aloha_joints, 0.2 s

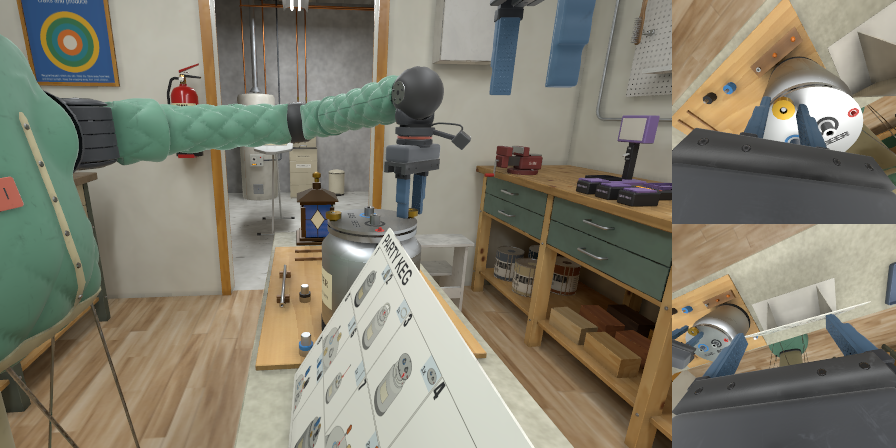R joints 118 36 -97 96 -67 97 -120, 766 -121 1224, 0 0 -100, 0 -100 0, 110. L joints 92 49 -84 111 94 -97 -161, 724 204 1019, 0 0 -100, -69 -72 0, 37. Torso joints 602. Base. Camera 598 -499 1189, -2 96 -27, 100 2 1
[1.614, 0.854, -1.464, 1.943, 1.641, -1.688, -2.809, 0.34, 2.060, 0.633, -1.696, 1.681, -1.169, 1.691, -2.093, 1.00, 0.602, 0.000, 0.000, 0.000]

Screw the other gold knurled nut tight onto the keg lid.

[1.632, 0.856, -1.489, 1.943, 1.648, -1.672, -2.454, 0.34, 2.058, 0.634, -1.696, 1.683, -1.171, 1.690, -2.092, 1.00, 0.604, 0.000, 0.000, 0.000]
